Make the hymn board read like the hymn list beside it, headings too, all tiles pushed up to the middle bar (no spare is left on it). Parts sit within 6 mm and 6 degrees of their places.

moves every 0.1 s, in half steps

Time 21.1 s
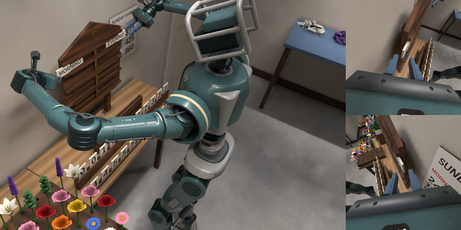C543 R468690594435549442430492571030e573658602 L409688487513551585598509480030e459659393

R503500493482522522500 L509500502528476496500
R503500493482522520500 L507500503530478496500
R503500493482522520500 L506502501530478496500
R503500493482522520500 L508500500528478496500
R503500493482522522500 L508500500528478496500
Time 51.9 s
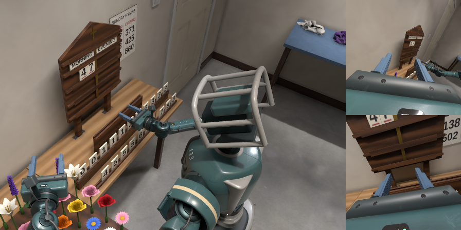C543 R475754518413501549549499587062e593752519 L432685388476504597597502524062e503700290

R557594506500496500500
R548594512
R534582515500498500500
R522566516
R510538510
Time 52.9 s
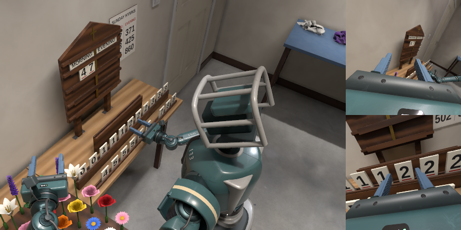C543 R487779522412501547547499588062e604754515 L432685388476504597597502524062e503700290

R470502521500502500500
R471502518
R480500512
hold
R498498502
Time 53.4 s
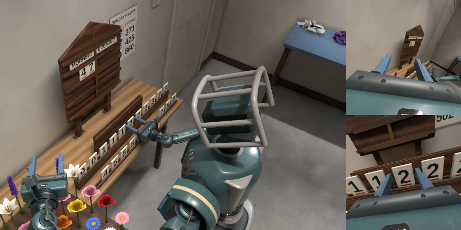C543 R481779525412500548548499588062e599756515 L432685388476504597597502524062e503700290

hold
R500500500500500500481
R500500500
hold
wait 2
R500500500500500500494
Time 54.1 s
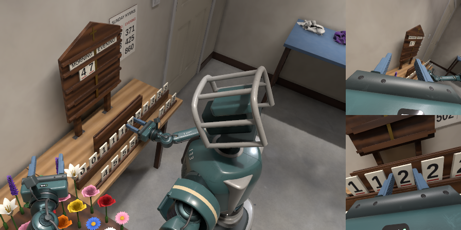C543 R481779526412501548548499588049e599755515 L432685388476504597597502524062e503700290

R500488500
R500468500
R500440500
R498416498
R489404494
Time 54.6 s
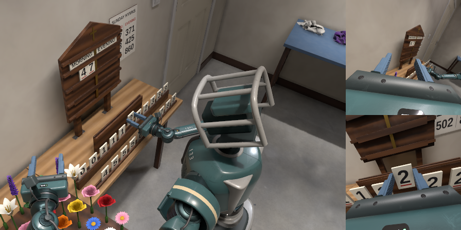C543 R481767526412501548548499588049e601752518 L432685388476504597597502524062e503700290

R472402485
R452412476500500498500
R434424467497500497500
R425430463497500495500
R422434461496500493500
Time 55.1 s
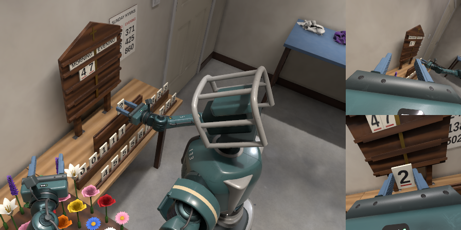C543 R467744519412504548548499588049e584750521 L432685388476504597597502524062e503700290

R422434461497498495500
R422434461497498495500
R422434461497500495500
R422434461497500495500
R422434461497500495500
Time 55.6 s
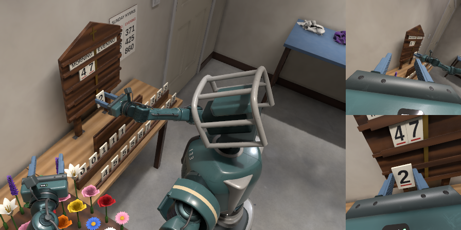C543 R445726508413510548548499588049e557744515 L432685388476504597597502524062e503700290

R422434461497500495500
R424434461497500495500
R424434461497500495500
R431440466497500495500
R443450471497500495500
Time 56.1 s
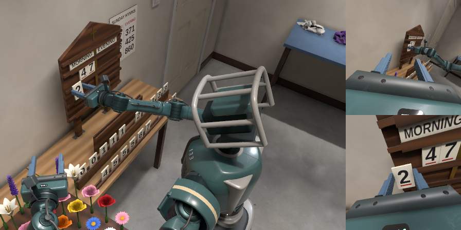C543 R424708498414516548548498588049e533730504 L432685388476504597597502524062e503700290

R461468482
R484486493
hold
R501502504
hold
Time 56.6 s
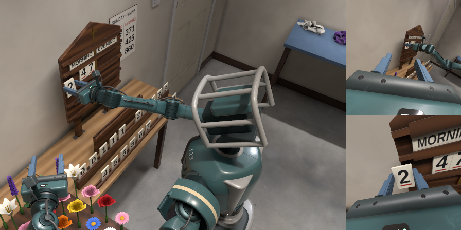C543 R419704496414518548548498588049e528725500 L432685388476504597597502524062e503700290

R491502506
R477500515500498500500
R473496516
R482496510500500502500
R491496504504500511500
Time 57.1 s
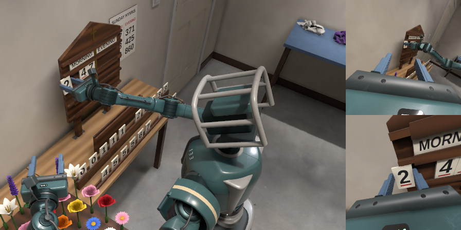C543 R415704499414517547548498588049e527723499 L432685388476504597597502524062e503700290

R491498506511500522500
R497500515513500524500
R509500523509500514500
R516502527
R513500524
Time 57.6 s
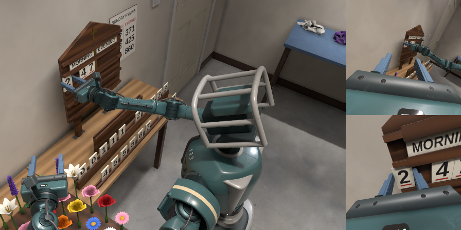C543 R416704503412501548548498588049e530727502 L432685388476504597597502524062e503700290

R510500518500500500510
R507500513500500500509
R509500512500508500500
R513500514500520502500
R518500517500524502500
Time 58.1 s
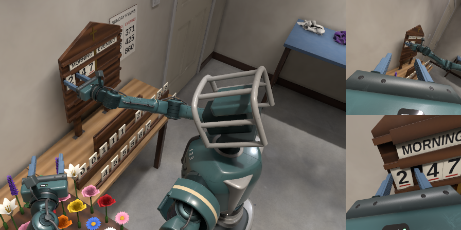C543 R418703507414501551551498586058e531728503 L432685388476504597597502524062e503700290

R522500526500520500500
R519498531500512500500
R513500524
R507500513
hold
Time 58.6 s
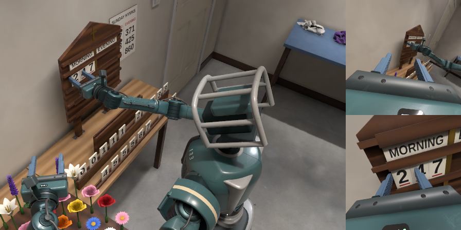C543 R422703513421500561561499579058e532729504 L432685388476504597597502524062e503700290

hold
hold
R527506492
R555512488500502500504
R571530516500500500500
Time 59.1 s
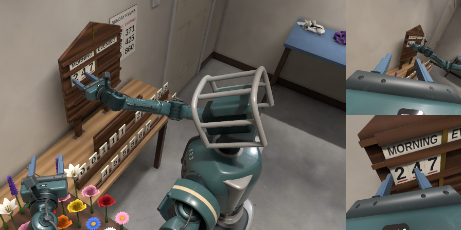C543 R428705511421500562562499579058e536732506 L432685388476504597597502524062e503700290

R573546544500498500500
R576554559500496500500
R578554559500496500500
R578552559500496500500
R576552559500496500500
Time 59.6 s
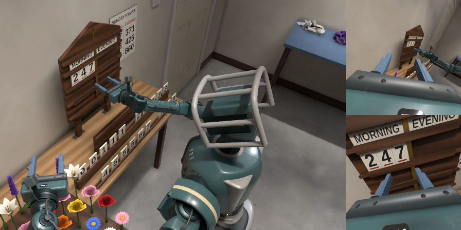C543 R449718525419500559559499581062e560740520 L432685388476504597597502524062e503700290

R576554559500496500500
R576554559500496500500
R576554559500496500500
R576552559500496500500
R576554559500494500500
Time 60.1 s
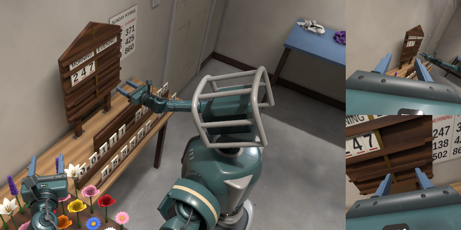C543 R470733542417501555555499583062e589740528 L432685388476504597597502524062e503700290

R576554559
R576554559500496500500
R574554560500496500500
R575554562500496500500
R576554561500496500500
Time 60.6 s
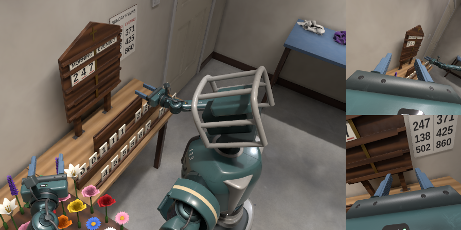C543 R491748558414500551551499586062e612732529 L432685388476504597597502524062e503700290

R576554561500496498500
R576554559
R574556560500498500500e531484493
R571560563e520484498
R563566564500498500500e502500500
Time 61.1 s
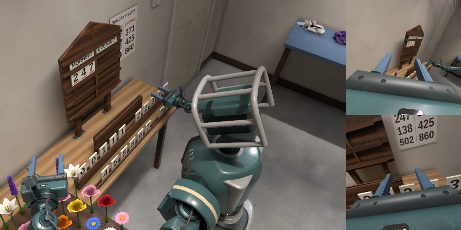C543 R512763574413501548548499587062e622727527 L432685388476504597597502524062e503701290

R554570560e493518495
R541564550
R529552539
R515530521
hold
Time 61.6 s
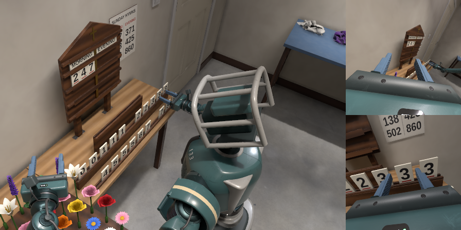C543 R522778586412501547547499588062e619732526 L432685388476504597597502524062e503700290

hold
hold
hold
R484508512498500502500
R467512519
